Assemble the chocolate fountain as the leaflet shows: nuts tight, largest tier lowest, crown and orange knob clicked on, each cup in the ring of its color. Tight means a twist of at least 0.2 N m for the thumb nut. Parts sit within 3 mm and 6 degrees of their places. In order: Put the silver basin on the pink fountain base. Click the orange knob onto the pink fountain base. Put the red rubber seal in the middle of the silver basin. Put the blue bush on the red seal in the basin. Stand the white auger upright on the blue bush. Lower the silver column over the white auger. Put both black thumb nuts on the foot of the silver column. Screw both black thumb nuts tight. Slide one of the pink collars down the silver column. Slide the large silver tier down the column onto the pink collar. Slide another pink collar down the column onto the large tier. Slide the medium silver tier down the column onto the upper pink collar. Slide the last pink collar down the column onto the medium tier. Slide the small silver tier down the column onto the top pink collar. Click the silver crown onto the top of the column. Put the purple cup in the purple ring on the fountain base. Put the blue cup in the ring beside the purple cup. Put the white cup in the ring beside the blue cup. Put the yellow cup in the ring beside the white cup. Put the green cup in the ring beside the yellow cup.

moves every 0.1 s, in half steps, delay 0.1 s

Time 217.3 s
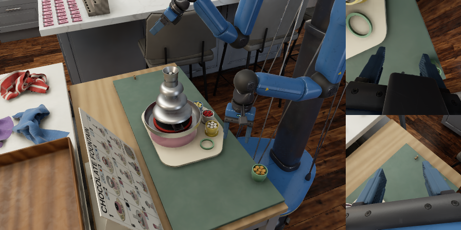C540 R477625547431570518525500597067e572640553 L557681426498600493598501479066e630642459

L561512403509446499500
L551510419507456498500
L536508445504472500500
L520504471501484498500
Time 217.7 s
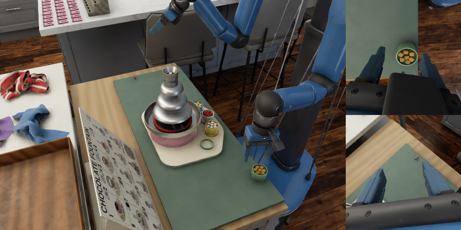C540 R477625547431570518525500597067e572640553 L568683409500600500599500512066e629642459

L507500488
hold
L500500500500500500500
hold
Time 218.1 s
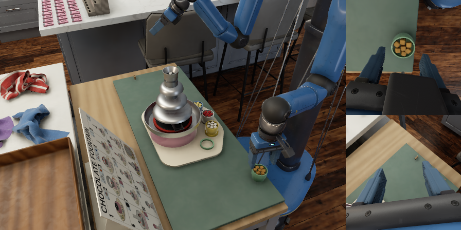C540 R477625548431570518525500597067e572640553 L571684405500600500598500519066e628642458

hold
L500516500
L500532500
L500546500
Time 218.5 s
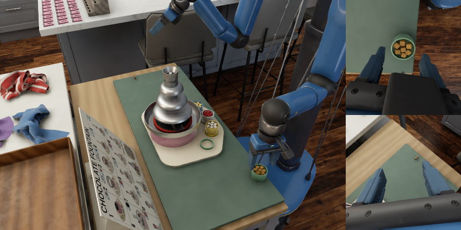C540 R477625547431570518525500597067e572640553 L571686405500600500598500519066e628642458

L500554500
L499542502
L499522502499500502460
L500508500499500502460
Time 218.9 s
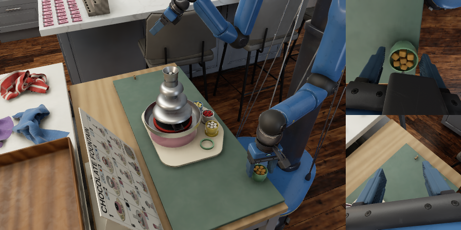C540 R477625547431570518525500597067e572640553 L570696405500600500598500519066e629642459

L502502501500500500460
L500498500500500500460
L500498500500500500490
L500500500500500500490
L500498500500500500490
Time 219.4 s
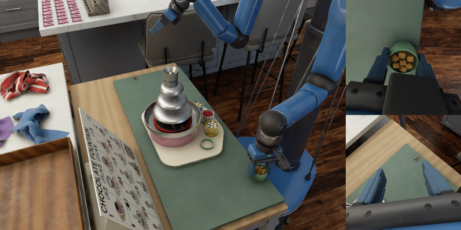C540 R477625547431570518525500597067e572640553 L571696405500600500598500519050e629642459

L500490500
L499480502
L493468506
L483460517500498500500
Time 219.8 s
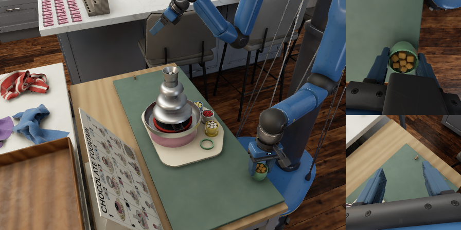C540 R477625547431570518525500597067e572640553 L570694405500600500598500519050e629642459

L460466536500494500500
L437480557500492500500
L421492572500490500500
L413498580502490501500
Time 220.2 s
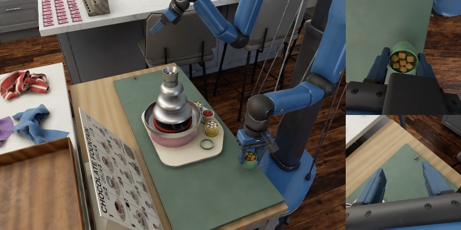C540 R477625547431570518525499597067e572640553 L557687417500600499597500525050e626642457

L411502581502490501500
L411502581502490501500
L414500578502490501500
L421500572502490501500
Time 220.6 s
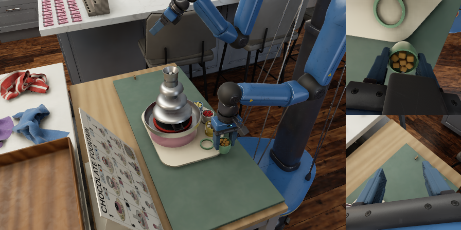C540 R477625547431570518525499597067e572640553 L538688435500600500595500532050e615641454

L441500552502492501500
L464498533
L483498515499498502500
hold
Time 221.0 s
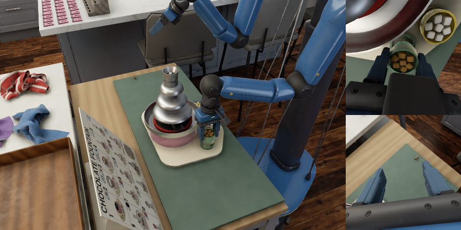C540 R477625548431570518525500597067e572640553 L529688443500600500593500535050e608640455

hold
hold
L500502500
L500506500
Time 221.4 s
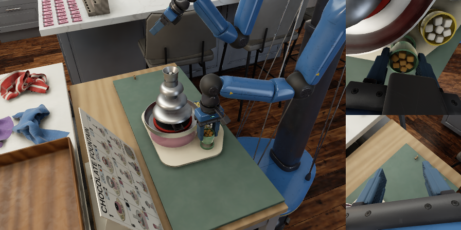C540 R477625547431570518525500597067e572640553 L529688443500600500593500536050e608639455

L500512500
L502516501
L502518501
L500518500
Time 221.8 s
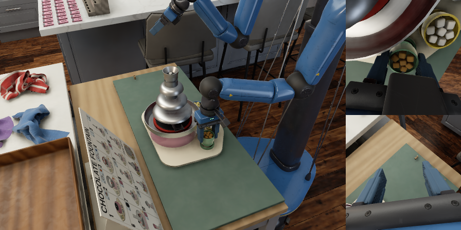C540 R477625547431570518525500597067e572640553 L529691443500600500593500536050e608640455

L500514500
L500508500
hold
L500502500
hold
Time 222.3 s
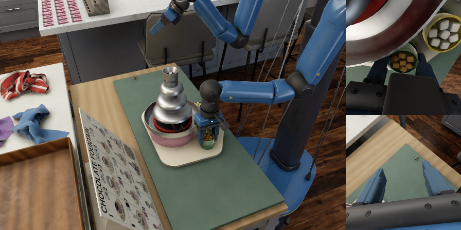C540 R477625548431570518525500597067e572640553 L529693443500600500593500536050e608640455

hold
L500502500501500498512
hold
L500502500500500500500
hold
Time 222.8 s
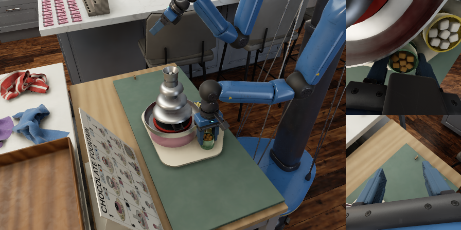C540 R477625548431570518525500597067e572640553 L529694443500600500593500536059e608640455

hold
hold
L500492500
L500480500
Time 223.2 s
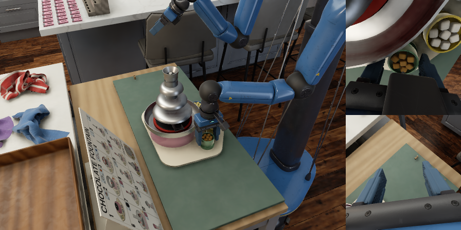C540 R477625547431570518525500597067e572640553 L529694443500600500593500536062e608640455

L503458497
L507434494499500502500
L521434478497500507500
L544450453494500515500
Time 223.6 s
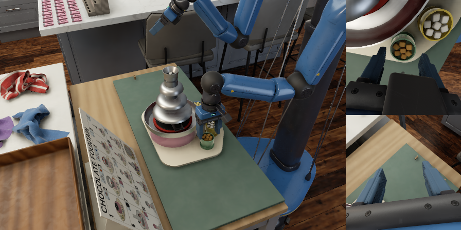C540 R477625547431570518525500597067e572640553 L530683442498600500593502536062e608640455

L564470428492500521532
L576488416491500524500
L570498424491500522500
L551500447492500516500
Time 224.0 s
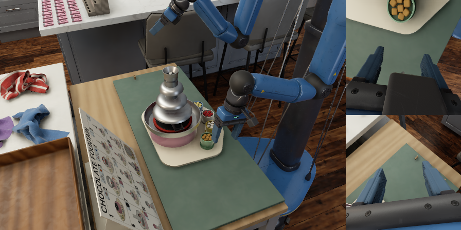C540 R477625547431570518525500597067e572640553 L544677426483598494592518535078e624642456

L529502470495500509500
hold
hold
L501500498
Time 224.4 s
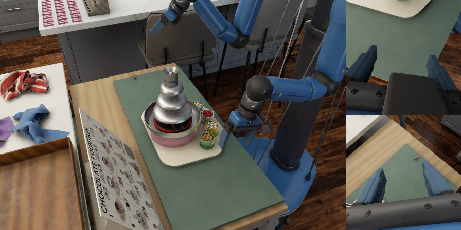C540 R477625548431570518525500597067e572640553 L549677421477597492590525535094e632642460

hold
hold
hold
hold
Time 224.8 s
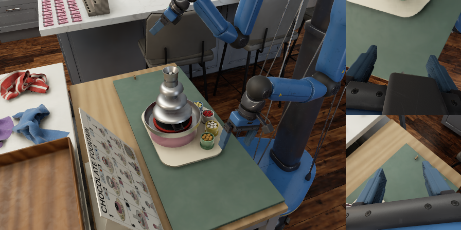C540 R477625547431570518525500597067e572640553 L549677421477597491590525535094e632642460

hold
hold
hold
hold
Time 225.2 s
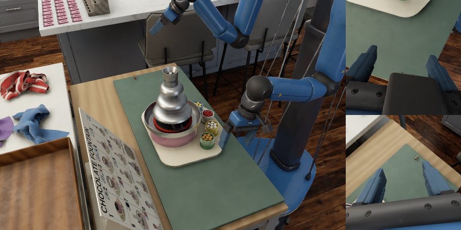C540 R477625547431570518525500597067e572640553 L549677421477597491591525535094e632642460

hold
hold
hold
hold
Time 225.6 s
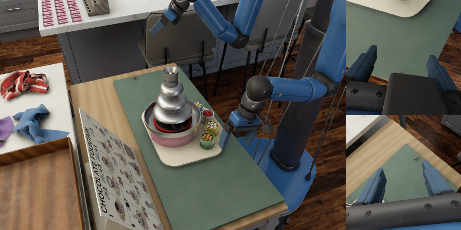C540 R477625547431570518525500597067e572640553 L549677421477597491591525535094e632642460

done
